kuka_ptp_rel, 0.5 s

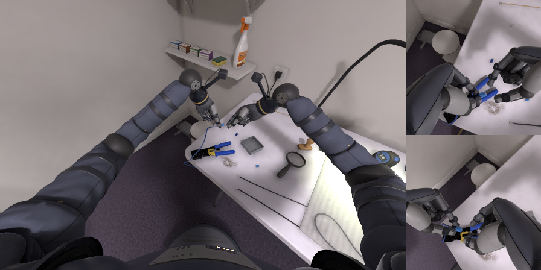R joints 54 41 -46 101 78 -76 73, 537 -93 916, -33 71 -62, 87 -3 -50, 11, tips 15 28 125, 16 65 126, 6 44 74, -10 40 66, -21 39 60. L joints 62 12 -50 88 60 -94 73, 538 -46 915, -44 -47 -77, -87 1 49, 0, tips 16 -38 124, 17 -54 126, 6 -45 63, -10 -43 56, -22 -42 51. Torso joints 615. Base. Head 2 50. Camera 128 4 1323, 65 3 -76, 4 -100 0

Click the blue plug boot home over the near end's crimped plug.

R: PTP_REL {A1 0.85, A2 -2.80, A3 -1.31, A4 -0.03, A5 -2.35, A6 -0.19, A7 2.70}
R: GRIP(11.0)
L: PTP_REL {A1 -0.03, A2 0.06, A3 0.03, A4 0.05, A5 0.03, A6 0.00, A7 -0.01}
